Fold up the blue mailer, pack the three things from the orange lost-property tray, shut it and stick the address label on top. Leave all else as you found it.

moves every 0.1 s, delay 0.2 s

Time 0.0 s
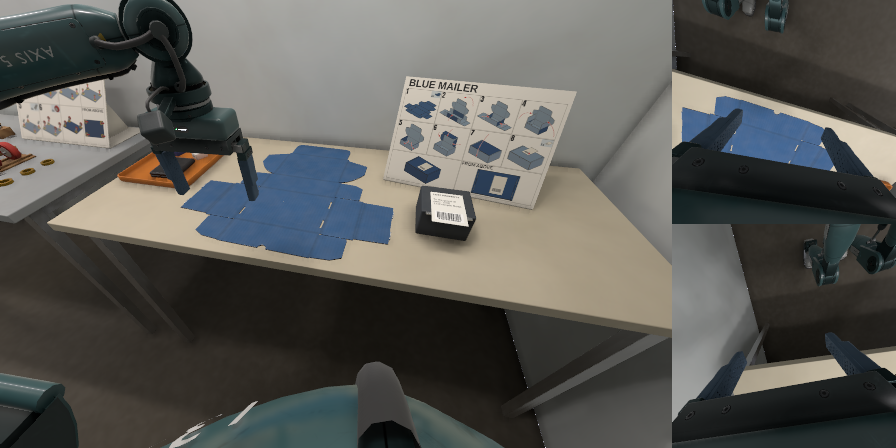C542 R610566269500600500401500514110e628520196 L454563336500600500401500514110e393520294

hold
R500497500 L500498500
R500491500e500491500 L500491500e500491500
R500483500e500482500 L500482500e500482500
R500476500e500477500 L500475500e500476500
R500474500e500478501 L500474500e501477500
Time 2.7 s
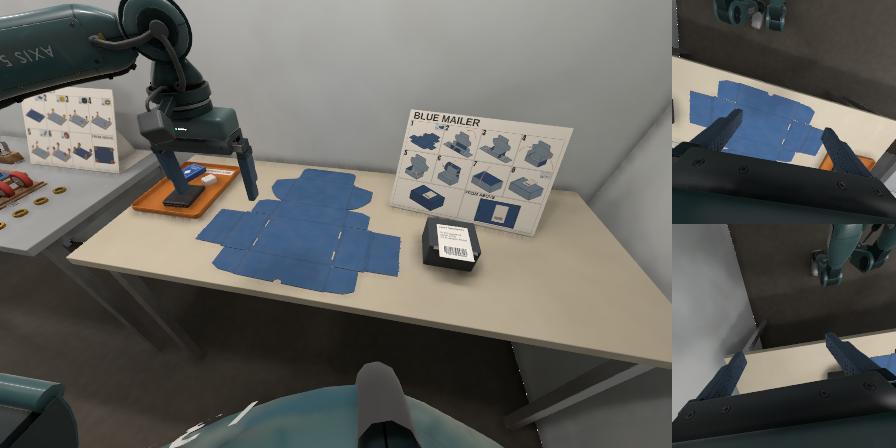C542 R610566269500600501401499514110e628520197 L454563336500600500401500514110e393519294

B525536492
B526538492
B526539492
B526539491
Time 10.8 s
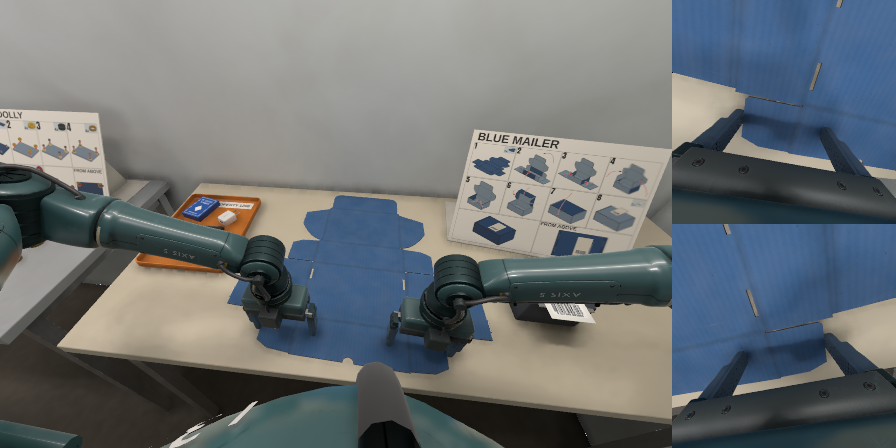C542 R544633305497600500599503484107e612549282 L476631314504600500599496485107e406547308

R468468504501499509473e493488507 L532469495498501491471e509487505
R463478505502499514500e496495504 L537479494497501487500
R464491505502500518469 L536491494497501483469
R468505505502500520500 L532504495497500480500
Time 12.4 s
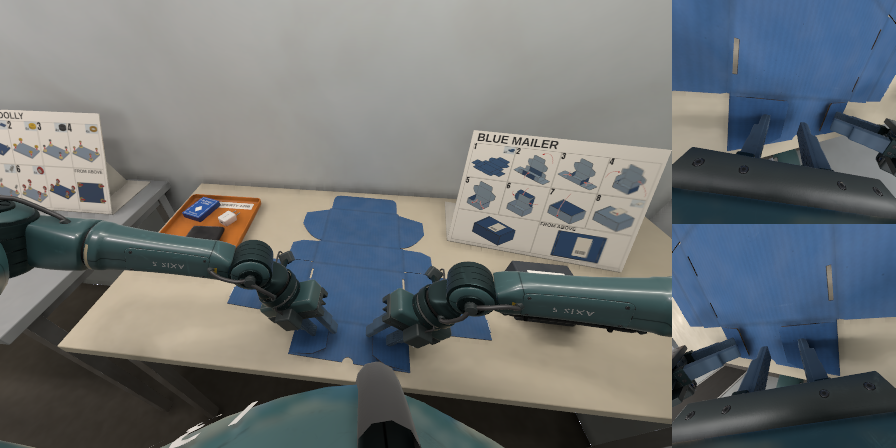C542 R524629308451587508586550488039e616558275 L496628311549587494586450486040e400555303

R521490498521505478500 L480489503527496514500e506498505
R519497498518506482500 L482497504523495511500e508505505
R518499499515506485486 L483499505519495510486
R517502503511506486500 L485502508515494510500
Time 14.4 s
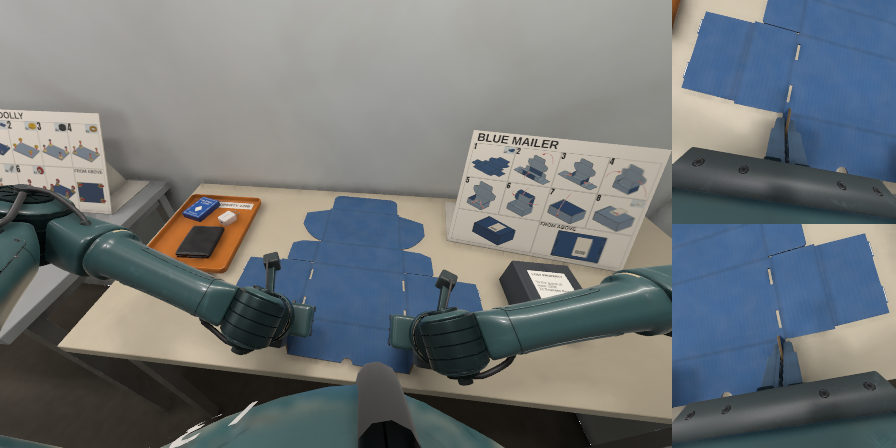C542 R539624310506592538599500485002e609551285 L480623317506592539599500484002e405554307

R503499510473499504500 L501500510472499505500
R502499511474499503500 L501501510473499505500
R502501512471500503500 L501503512470500505500
R502503513467500504528 L501504513466500506528
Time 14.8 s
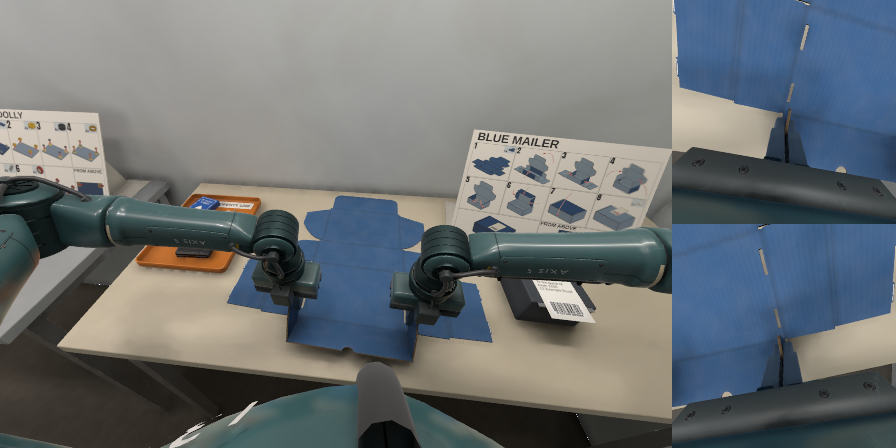C542 R540623314499600497599500485002e607549286 L481621322500600499599499485002e410552310

R502502510476500504500 L501504509474500504500
R501501504489500502500
hold
L500499499
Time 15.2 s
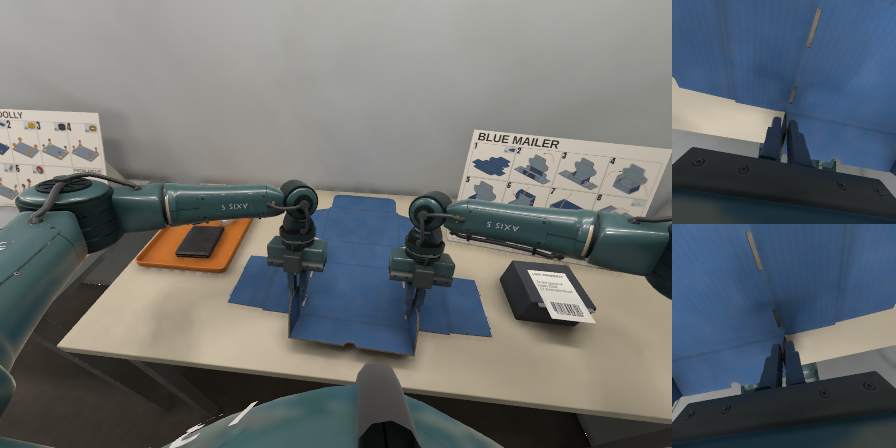C542 R541624318494592461599500485015e599553290 L481623326495592461599499485019e420555313

L500500500500500501500
R500500501
L500500500
R500499500501500500540 L500499501501500500540
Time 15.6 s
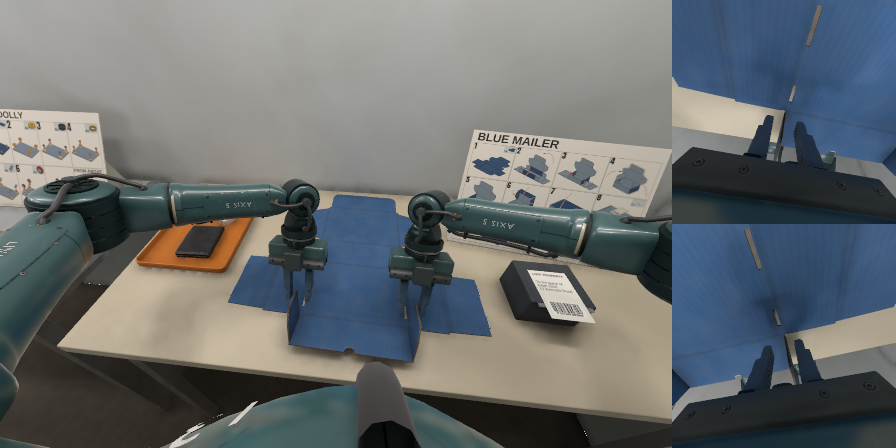C542 R541624318494592460599500485030e599553291 L481622326494592461599500485030e421555313

R501487503504500499500 L501487503504500499500
R501472507508500499500 L501471507507500499500
R501461511512500498500 L501461511512500498500
R503460513515500498540 L501460514515500497540
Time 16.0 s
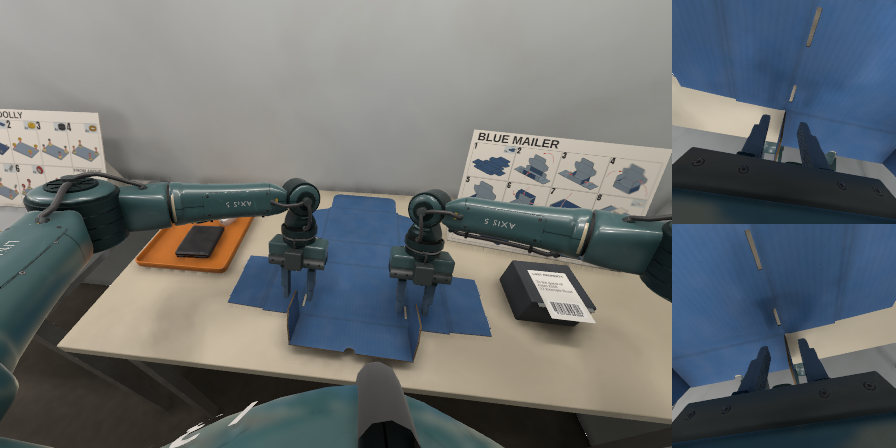C542 R541620319495593464599500485049e600550290 L482619326495593464599500485048e419552313

R513472514517500499540 L493472517516500496540
R525488513517500501534 L480487520516499494535
R538498511515501503500 L466498522514499493500
R546500508512501503500 L457500522511500494500
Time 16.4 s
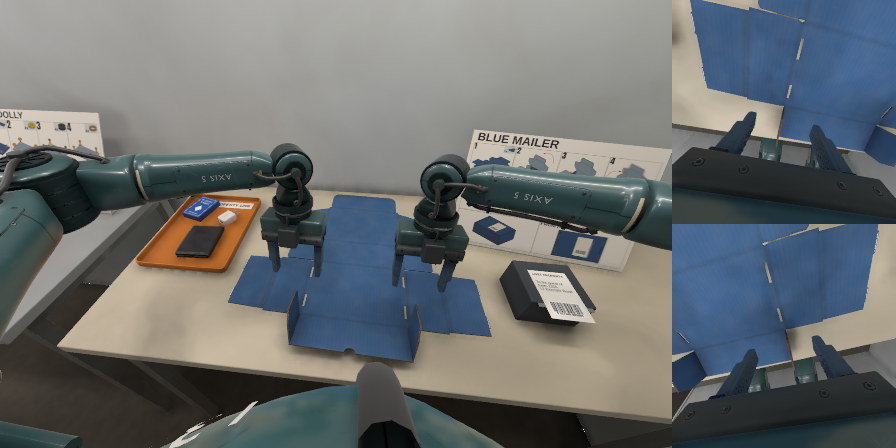C542 R545606324497599486599501485085e608542286 L480605333499599485599498485084e410545310

R548510505507500502500e530502468 L455511519506500496500
R546524503503500501500e521506475 L456524516
R539532502 L462533513e483508485
R530533500 L470533510
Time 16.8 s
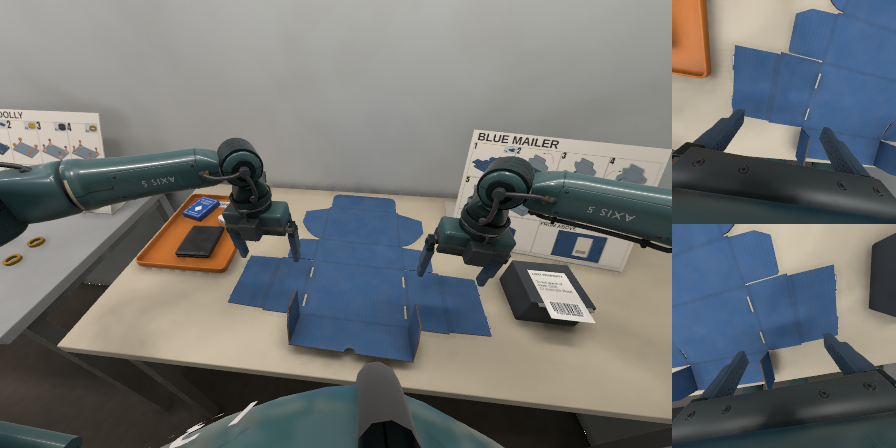C542 R564609327493600500599507485105e621543273 L463608341507600499599493485106e396547301

R518521500 L483521505
R507510500 L493510501
hold
L500500500
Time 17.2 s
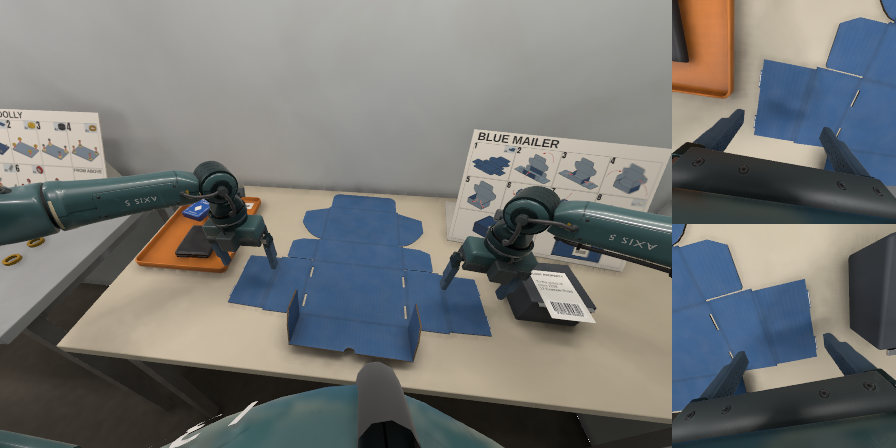C542 R575619327493600500599507485105e623546269 L452618345507600498599492485106e393549298

hold
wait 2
L501499500
hold
hold
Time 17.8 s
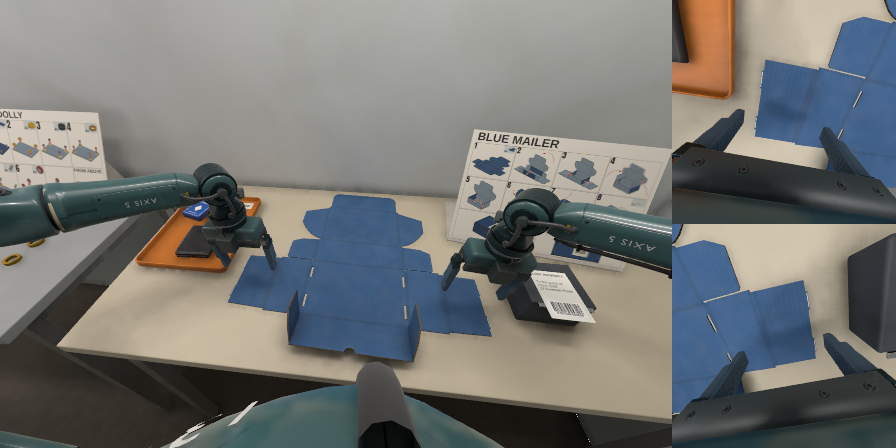C542 R575620327493600500599507485105e623546269 L452618345507600498599493485106e393549298

hold
R501516504 L501517502501499500500
R502532507501499500500 L502532503
R501534505 L501535502
R500524502 L501524501
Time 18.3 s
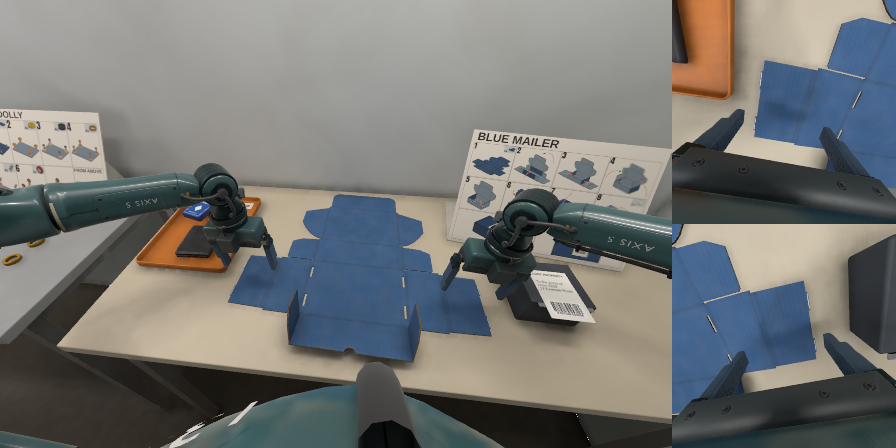C542 R575624329493600500599507485105e622549271 L453623345507600499599493486106e395551299

R500515500 L500515500
R500510500 L500510500
R500506500 L500506500
hold
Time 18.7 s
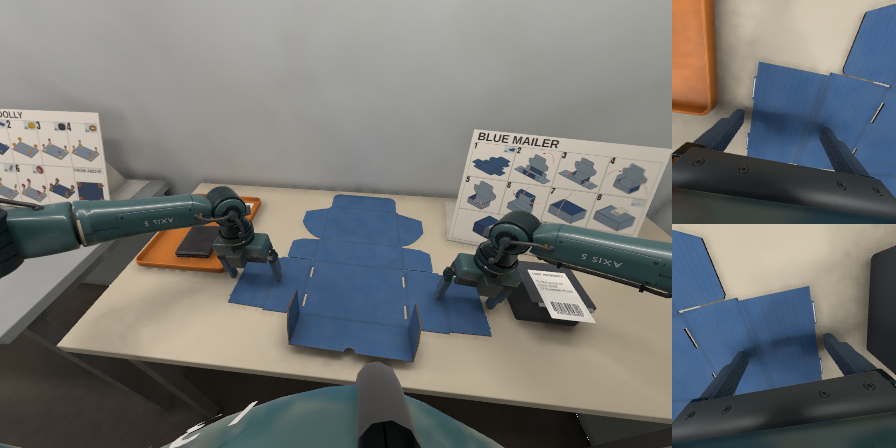C542 R575633329493600501599507486105e621552272 L453632346507600499599493486105e396554300

R500505500
hold
hold
R496504501 L504504499
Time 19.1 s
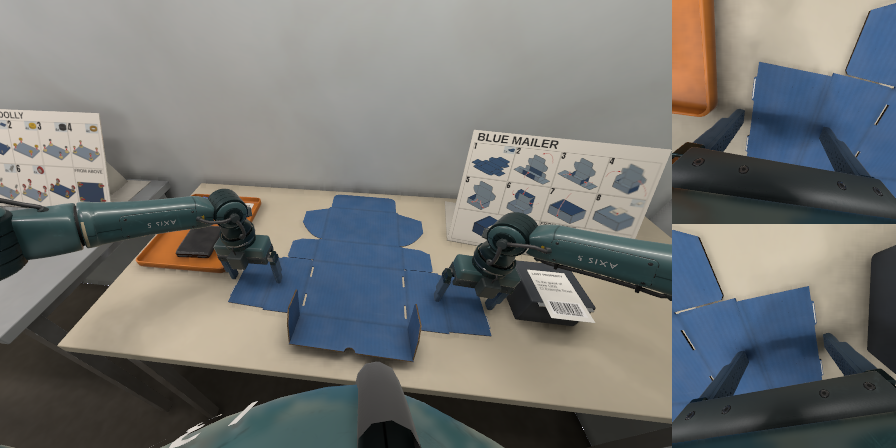C542 R575633330495600501599505486105e620552273 L453632346506600500599494486105e397555300

R492504501 L507504499
R488503502 L510503498
R486501502 L513502498
R489497501 L511497498
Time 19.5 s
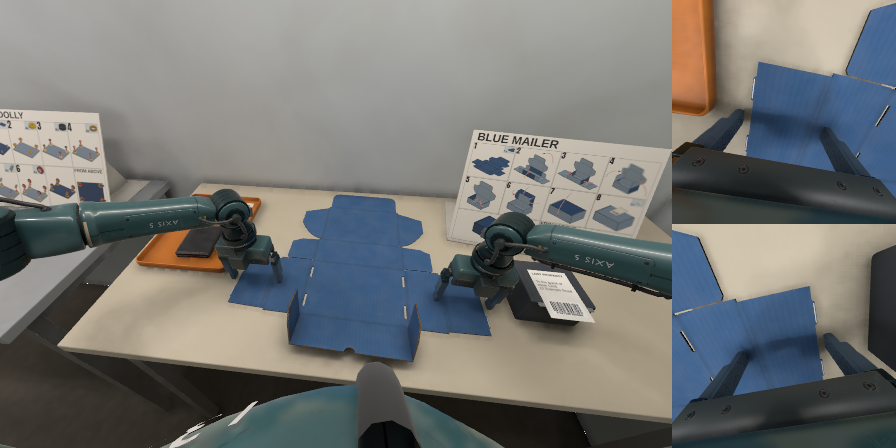C542 R574633330496600501599504485106e619552274 L454632346505600500599495486106e397555301

R493490500 L508490498
R490477501 L510477498
R486468501 L514468498
R480467502 L520468497
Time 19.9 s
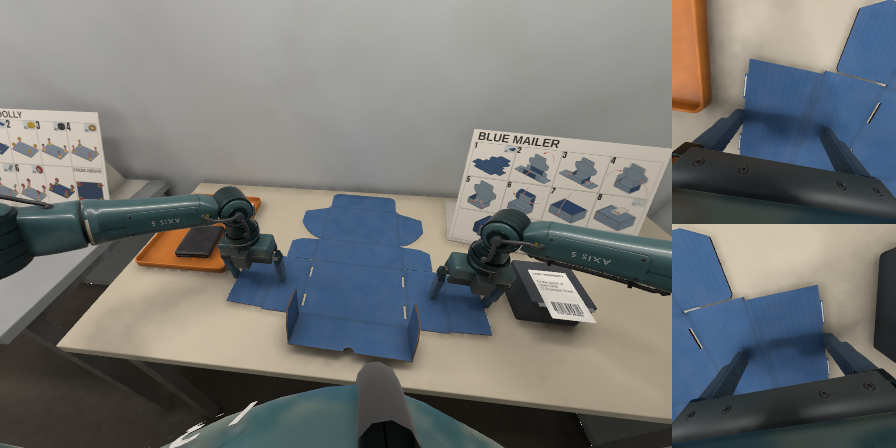C542 R572629330496600501599504485107e619551273 L455628345505600500599495486107e397553301

R478473502 L523473497
R475479503e493490510 L526479496e509491508
R473484503 L528484496e512492510
R469489504 L531489496
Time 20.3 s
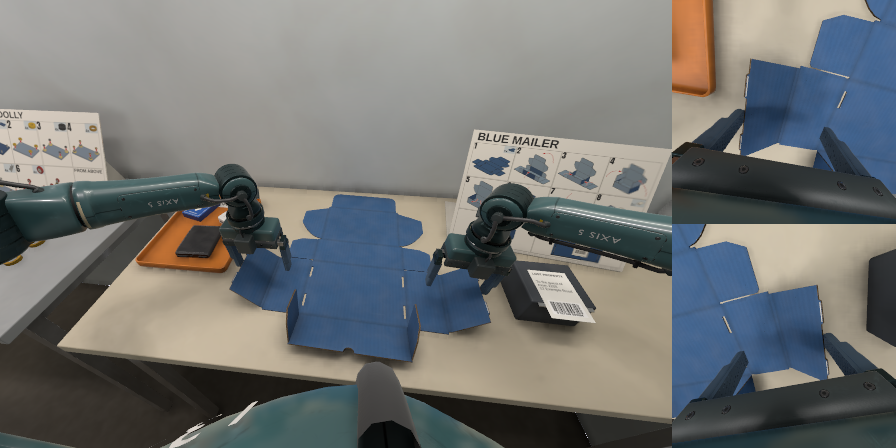C542 R565617331495600501599505486106e618546276 L462617344505600500599495486106e399549303

R467493504 L534493495
R469497504 L532497495
R479499502 L522499497
R506502499 L494502501
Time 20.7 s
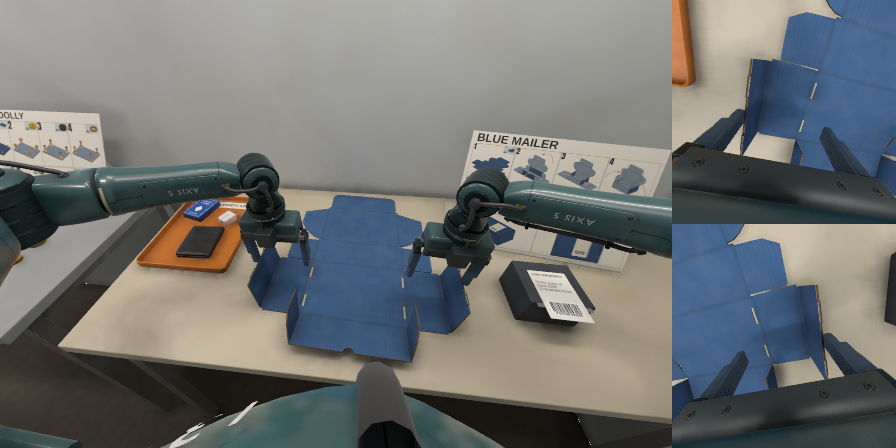C542 R553613333495600501599505486105e612545283 L474612343505600499599495486106e407548308

R533505495 L467505505
R546513493 L454514507
R543517495 L456517507
R528498501 L473498509
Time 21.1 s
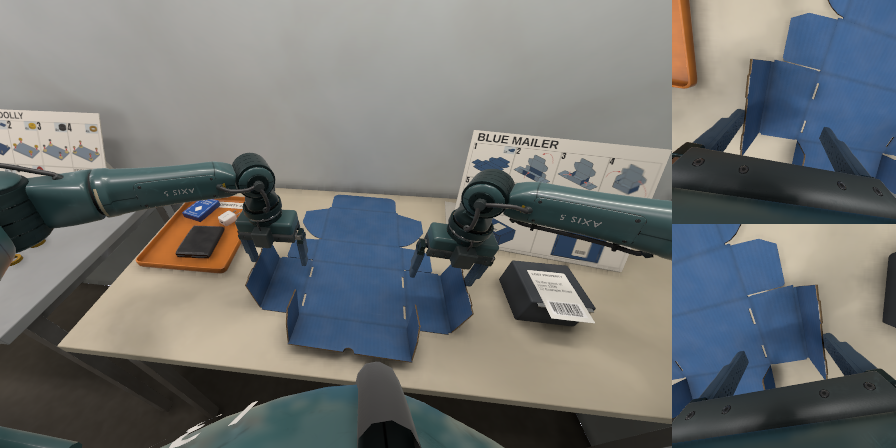C542 R560614332494600501599506486105e614545280 L468614344507600499599493486106e403548306

R511476509 L492476512
R497472522 L509471520
R489482534 L520481528
R480490544e468494533 L531491536
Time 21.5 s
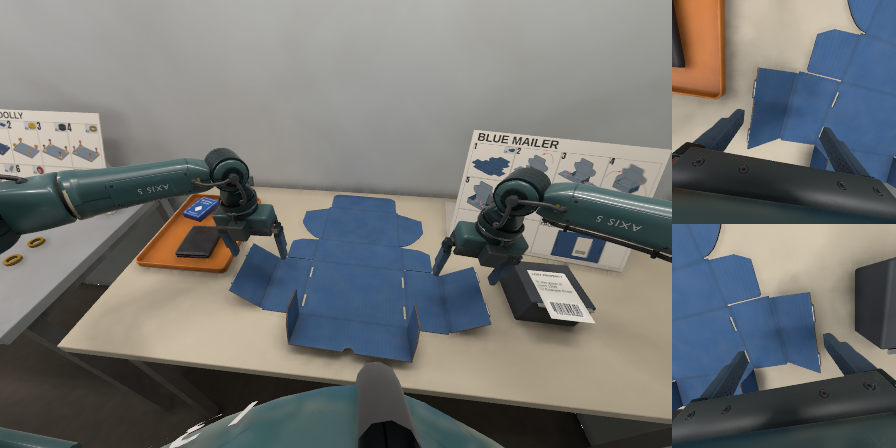C542 R569610335493600501599507486105e619544275 L460609350507600499599493486106e399547303

R475495551 L538495541e550497529
R474504553 L540503543
R477512549 L536511540
R486512530 L523512525
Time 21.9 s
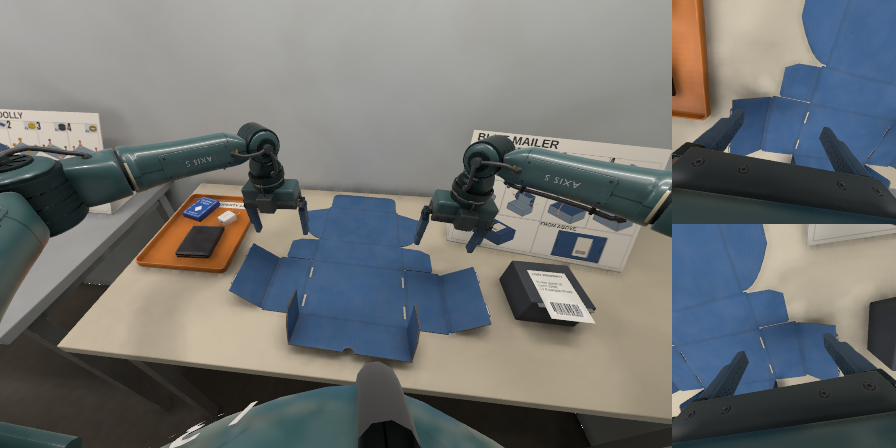C542 R560608355493600501599507486105e602543290 L474608366507600499599493486106e418547314

R494505512
L500500501
hold
hold
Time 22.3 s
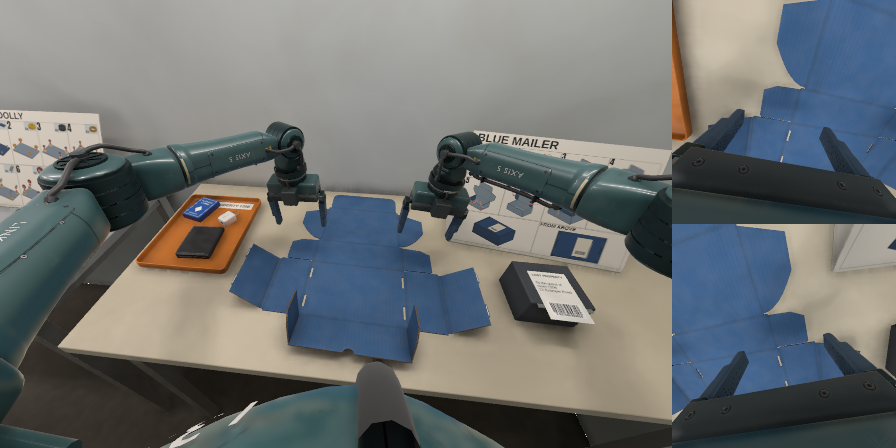C542 R556611363493600501599507486105e593546295 L480610372507600499599493486106e428548317

hold
R501500500 L500501500
hold
R501501500
hold
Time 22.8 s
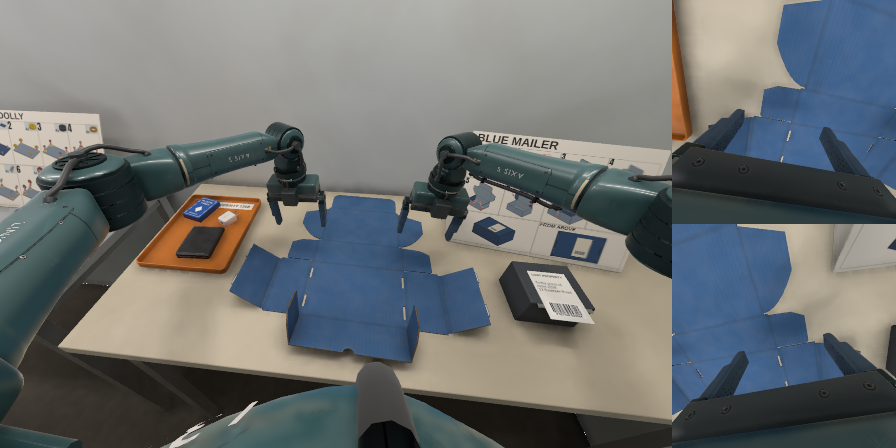C542 R556611363493600501599507486105e593546295 L480611372507600499599493486106e427548317

L500500500
hold
R499508500 L500508500
R497523500 L501523500
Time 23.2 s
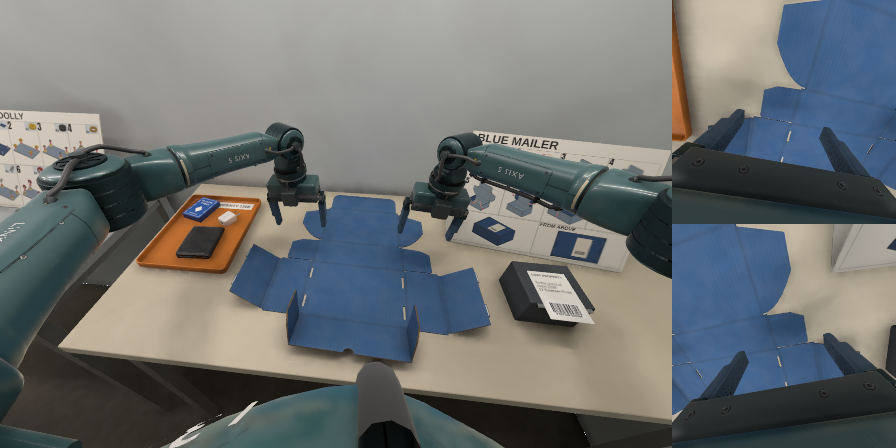C542 R556612362493600501599507486105e593546295 L480611372507600499599493486106e427548317

R495538499 L502538500500500501500
R495545499 L503545500
R497541500500501500500 L502540500
R498529500 L501528500
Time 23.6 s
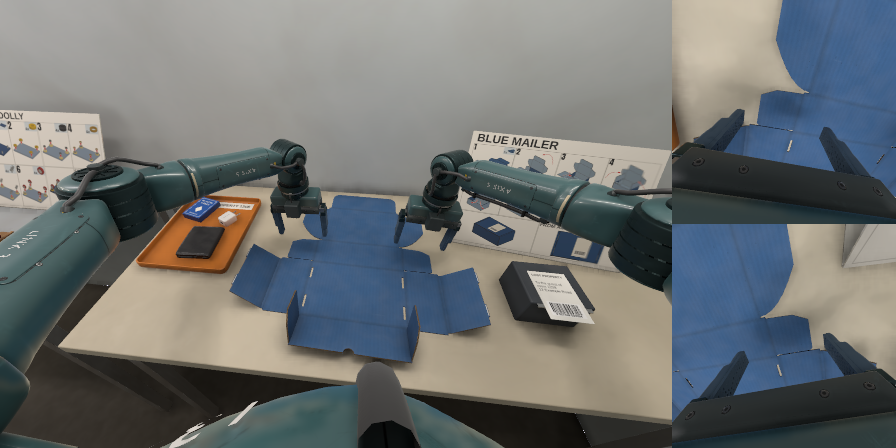C542 R555625362493600501599507486105e591553295 L480624372506600499599493486106e431555316

R499517500 L500517500
R500510500 L500511500
R500506500 L500507500
R500505500
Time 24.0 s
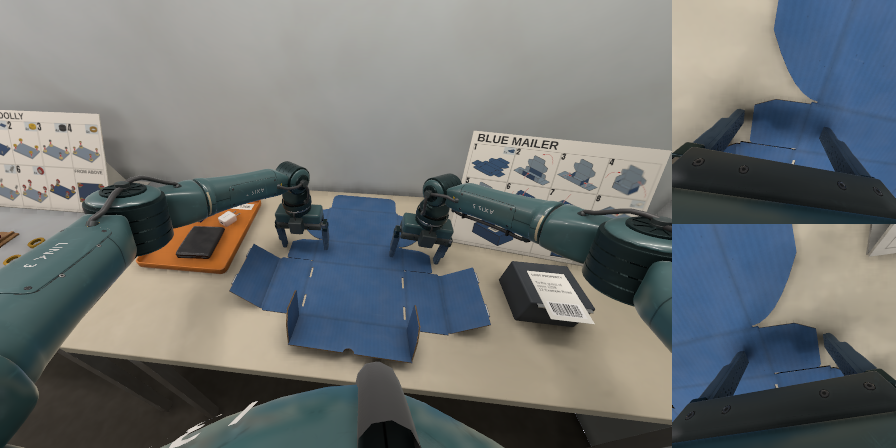C542 R554634362493600501599507485105e588557296 L481633372506600499599493486105e433559316

hold
hold
R497505501 L503503500
R493504501 L507503499
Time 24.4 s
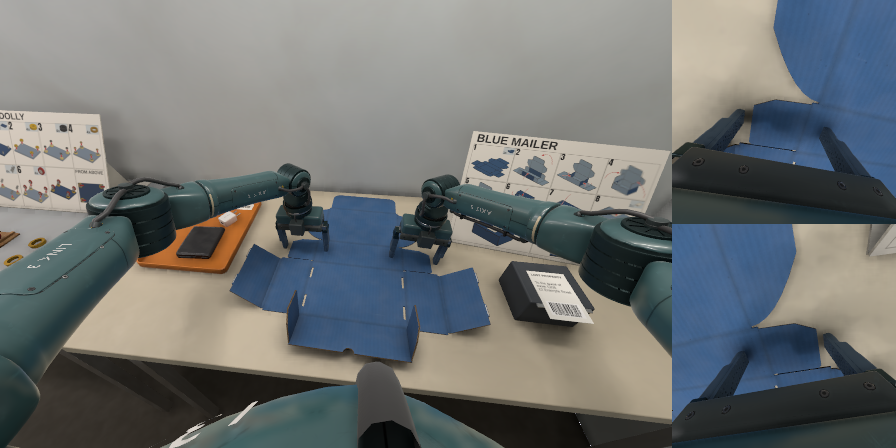C542 R554634363495600501599506485105e587557296 L481633373506600499599494486105e434559316

R489503501 L511503498
R486502502500499503500 L513502498
R490496501 L510496498
R493489501 L507489499
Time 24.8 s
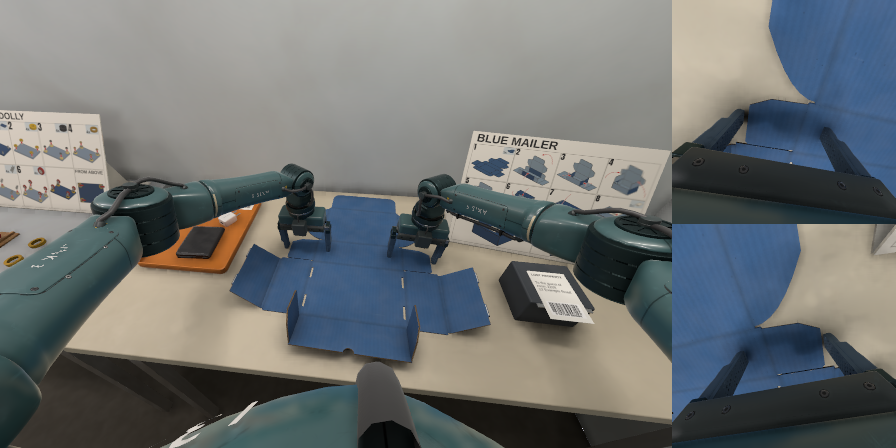C542 R552634363496600501599504485106e585557297 L483633372505600500599495486106e436559316

R490479501 L510479498
R485471501500500503487 L515471497500501497487
R477467502501499504500 L523467496500501496500
R469468503501499507472 L531469495499501493473
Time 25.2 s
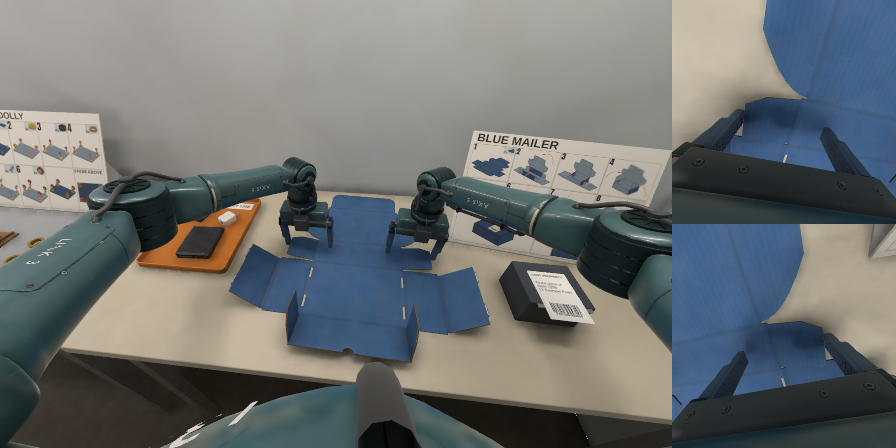C542 R551627363495600501599505485103e586554297 L484626372504600500599496486102e434556317

R463477504501499512500 L537478494498501488500
R467487505502500515470 L530487496497500485470
R471497504502500518500 L528496496497500483500
R476507503503500519477 L525507496497500482477
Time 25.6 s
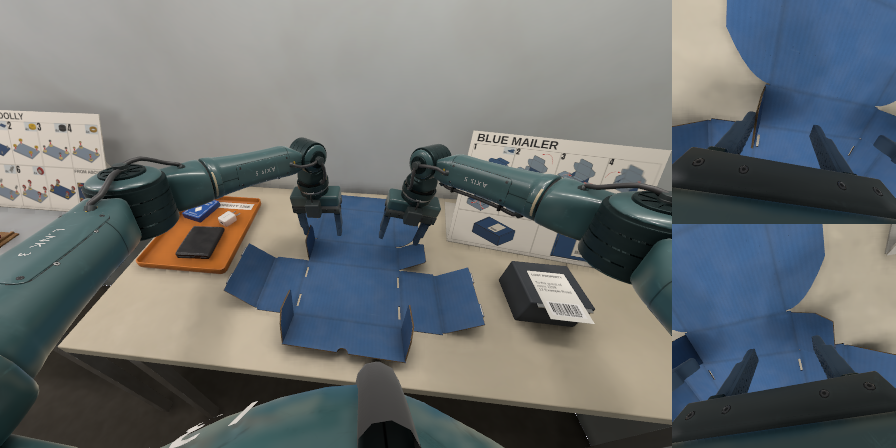C542 R539617364483598503597518486067e585551298 L497616370518598498597482486067e436553317

R484518503503500518500 L517519497498500483500
R492524502502500515491 L508525499498499485491
R499526501502500513500 L500527500498500487500
R503524500502500510500 L497525500499500489500
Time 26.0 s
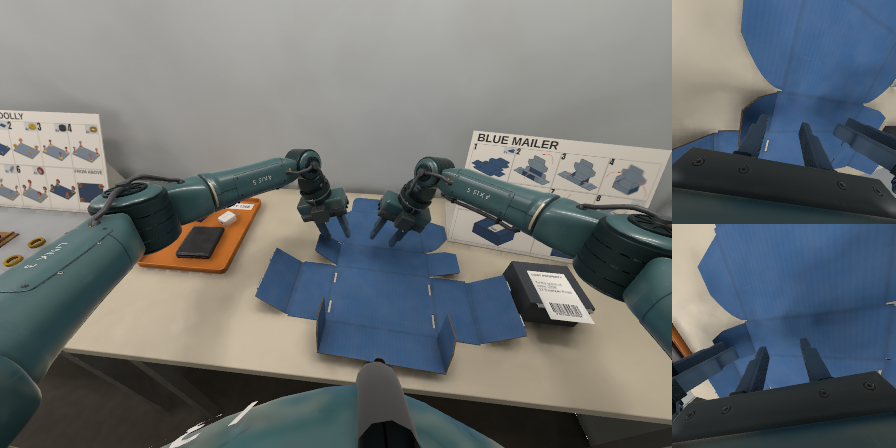C542 R531623366459591506590541487040e586559296 L504622369540591494590459487040e434561315

R504516499501501506500 L497516500499500494500
hold
L500501500
R501498500499499498500 L499499500500500502500
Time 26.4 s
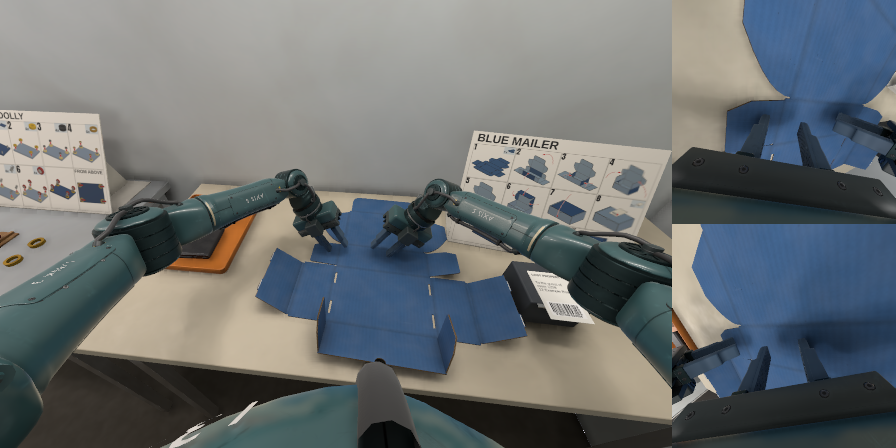C542 R532630365450586507585550487040e588565293 L503629369549587493586450487040e433567313

R509488499495499489500 L491488502499500512500
R518478498491499479496 L481477504498501523496
R528481497489498473500 L472479505496502529500
R533494495487498473483 L467491504495502529485
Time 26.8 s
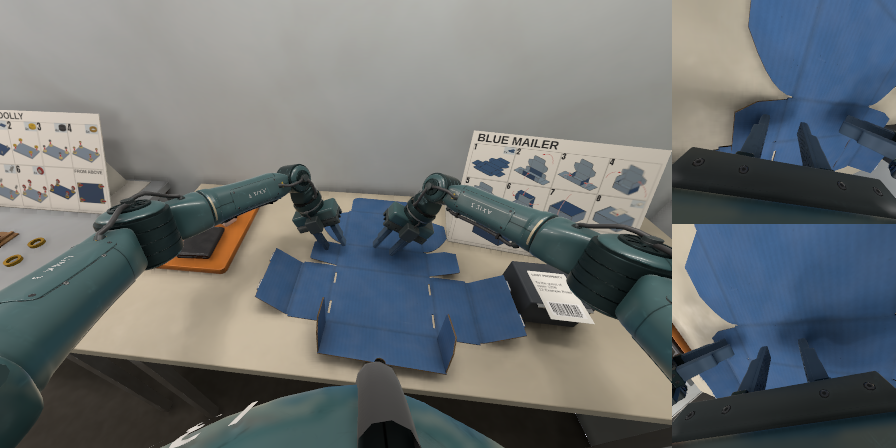C542 R535626365459591503590541486040e587563294 L500626369539592492591460488040e434565314

R528504495490498478500 L472502503497502524500
R518508496494498484500 L481508502499502517500
R509507497497498491500 L490506500500501510500
R503503499499499496500
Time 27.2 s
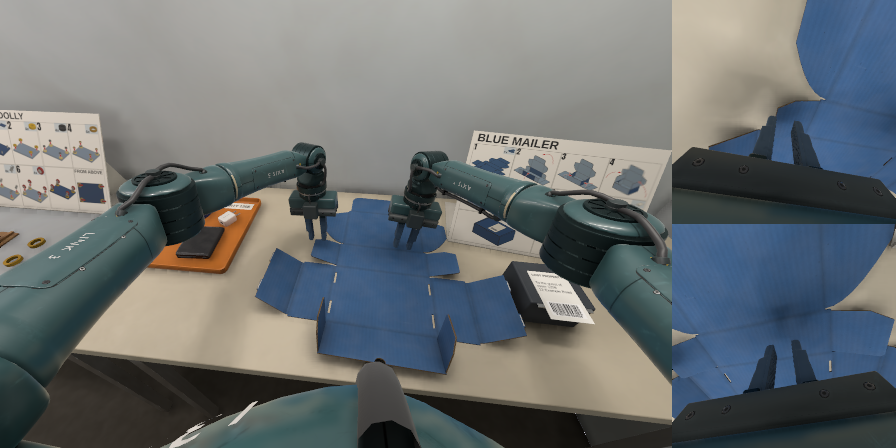C542 R547624363494599487599504485022e574554300 L488624371501599486599497486023e447555318

L500500500
hold
hold
hold
R499500500
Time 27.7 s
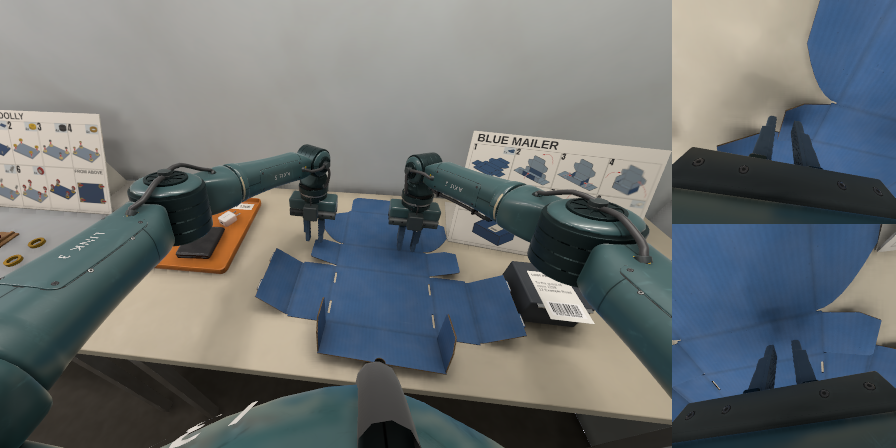C542 R548625363498599486599500486022e572554301 L487624371497599486599501486023e448555318

hold
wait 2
R503499499501500500527 L501500500501500499527
R507498497501500501540 L502499499501500499540
R514497496502501501538 L504498498502500498536
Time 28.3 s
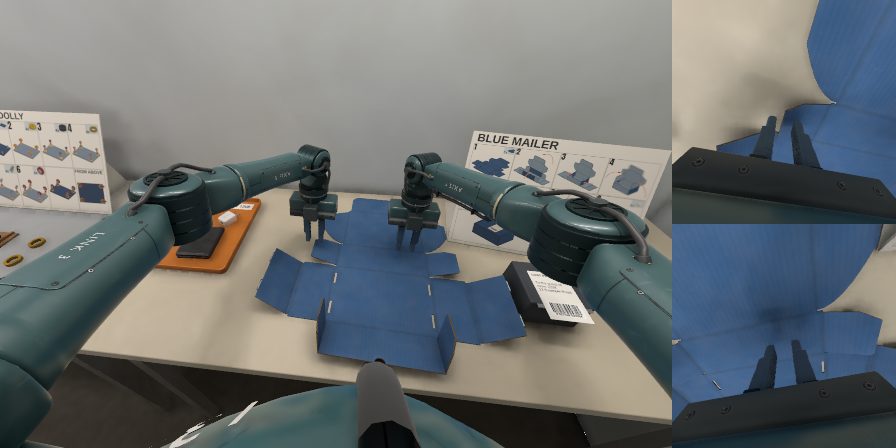C542 R547625363498599486599500486022e573554300 L487624371497599486599501486023e447555318

R519496495503501501540 L506496498503501498540
R524495495504501501534 L507495498504501497532
R526494494505501502539 L508494497504500497537
R527494493505500502500 L508495497504500497500
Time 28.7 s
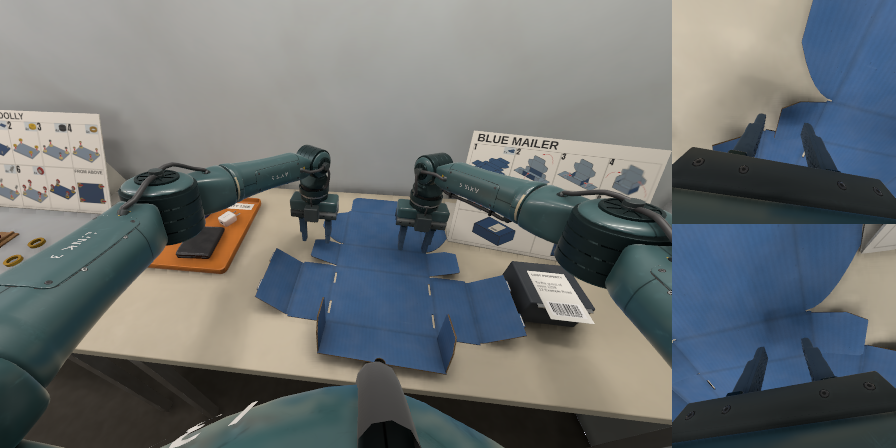C542 R554624361497599490599502485057e585553298 L489623370500600490599499485059e443555318

R526493492505500502534 L508495497504501497533
R524494494504501501500 L508495497503501497500
R521495495504501501500 L506495497503500497500
R515497496503500501500 L505497498
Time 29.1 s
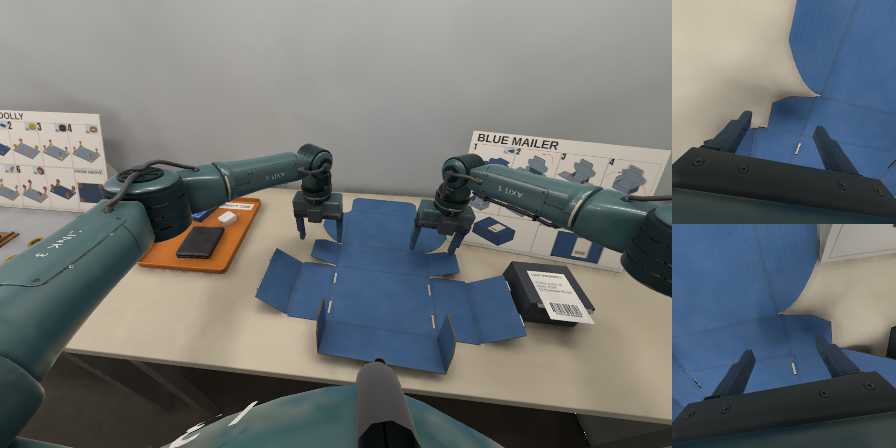C542 R565621358494600497599505484093e599550291 L493621369504600496599495484095e439554318

R511498497 L503498499501500499500
R505499499
hold
hold
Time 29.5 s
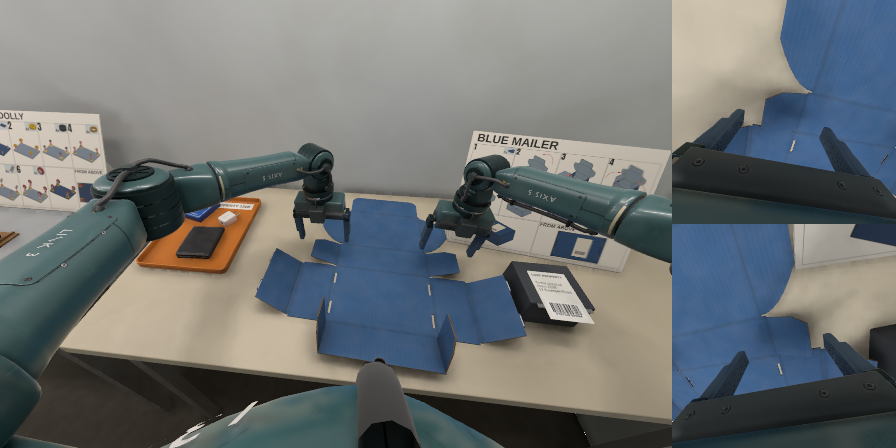C542 R571620357493600501599507484105e604550288 L495620368507600499598493484106e438553318

hold
R499511500 L501510500
R498521500501500500500 L503520500501500500500
R497528501 L505526500
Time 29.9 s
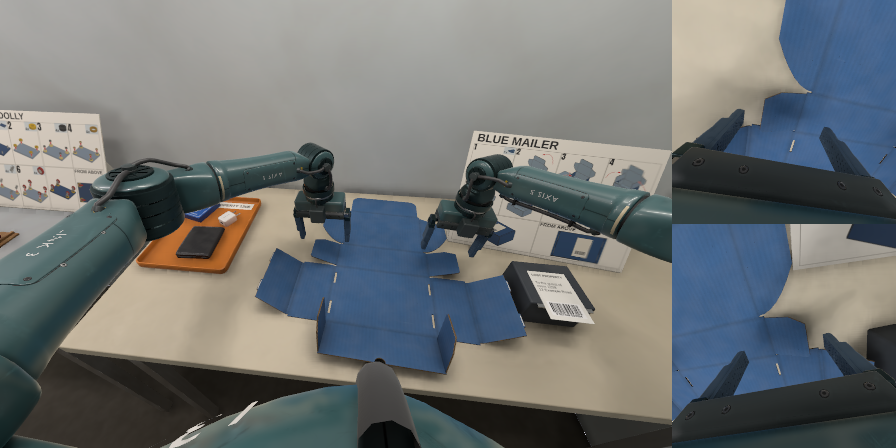C542 R571621357493600501599507484105e604550289 L495621368507600499598493484106e438554318

R495525501 L508523499
R491516501500501500500 L511514498
R487504502 L513504498
R487490503 L514490498
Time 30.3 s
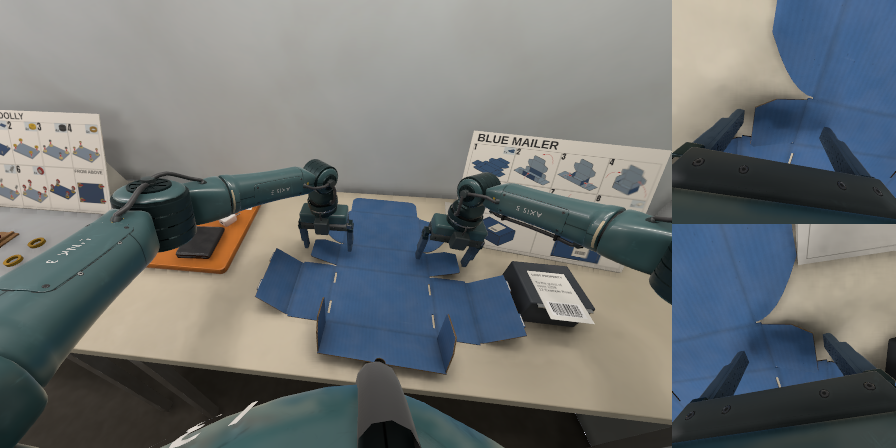C542 R569631357493600501598507484105e601555289 L498630368507600499598493484106e442558317

R487479502500500501488 L514479498500500500487
R481472503501499502500 L519472497500500498500
R475472503501499505474 L526472495499500495475
R473478504501500509500 L527478495498500491500
